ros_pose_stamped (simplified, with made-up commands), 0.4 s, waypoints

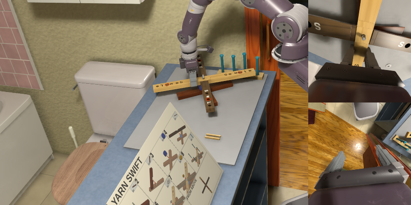R 319 -145 311, 0 0 -100, 0 100 0, 94. L 439 426 71, 0 0 -100, -97 24 0, 34. Base. Camera -1062 898 1078, 81 -15 -57, -29 -94 -16
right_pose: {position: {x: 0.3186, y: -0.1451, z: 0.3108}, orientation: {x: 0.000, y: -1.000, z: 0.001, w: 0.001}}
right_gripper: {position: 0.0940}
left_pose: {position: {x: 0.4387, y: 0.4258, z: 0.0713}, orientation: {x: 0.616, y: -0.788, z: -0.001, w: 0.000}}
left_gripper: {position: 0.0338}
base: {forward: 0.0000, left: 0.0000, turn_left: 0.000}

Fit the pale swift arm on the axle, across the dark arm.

right_pose: {position: {x: 0.3183, y: -0.1450, z: 0.3109}, orientation: {x: 0.000, y: -1.000, z: 0.001, w: 0.001}}
left_pose: {position: {x: 0.4304, y: 0.4267, z: 0.0711}, orientation: {x: 0.682, y: -0.731, z: -0.001, w: 0.004}}
left_gripper: {position: 0.0000}
base: {forward: 0.0001, left: 0.0000, turn_left: 0.000}
